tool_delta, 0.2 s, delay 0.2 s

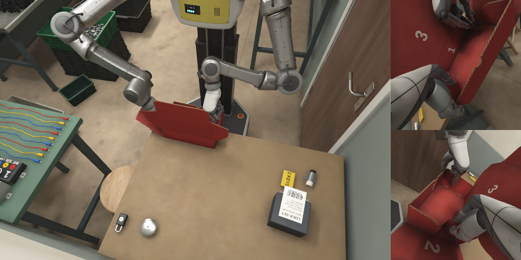R -181 911 610, 1 100 1, 91 0 -41, 0, tips 17 43 133, 18 55 135, 7 49 68, -11 47 60. L 38 899 640, 44 90 -1, 48 -23 85, 35, tips 14 -23 135, 19 -99 138, 7 -47 81, -11 -43 71. Base. Camera 1808, -6 84 53, 100 7 0

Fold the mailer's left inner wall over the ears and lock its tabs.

R500498511501501500500t503527488i506473485m500499501r500500500 L499497502490502484498t500498500i500498500m499500500r500500500 B500500500
